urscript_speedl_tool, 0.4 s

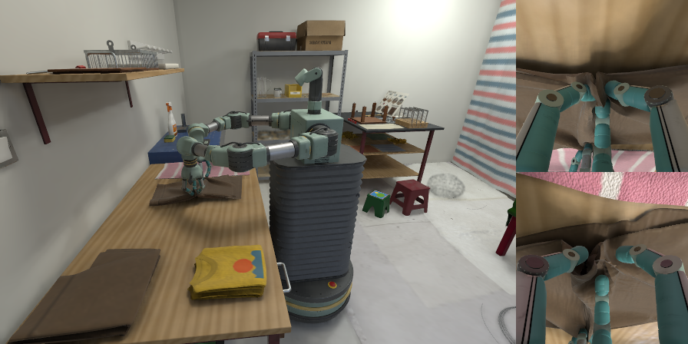R -311 558 1258, 6 99 -11, 95 -9 -28, 36, tips 0 -26 147, 23 13 147, -23 13 147. L -304 550 1057, -3 99 14, -77 7 -63, 7, tips 0 12 144, 6 -8 143, -11 -5 143. Base. Camera 1379, 0 39 92, 100 1 0

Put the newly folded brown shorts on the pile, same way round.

speedl(in_tool([0.001, -0.002, -0.009, -0.03, -0.09, -0.01]), a=5) # right
rq_move(161) # right
set_thumb([0.000, -0.015, 0.000]) # right
set_index([0.012, 0.007, 0.000]) # right
set_middle([-0.014, 0.007, 0.000]) # right
speedl(in_tool([0.000, 0.000, 0.000, 0.00, 0.00, 0.00]), a=5) # left
rq_move(236) # left
set_thumb([0.000, 0.000, 0.000]) # left
set_index([0.000, 0.000, 0.000]) # left
set_middle([0.000, 0.000, 0.000]) # left
set_base([0.000, 0.000, 0.000])
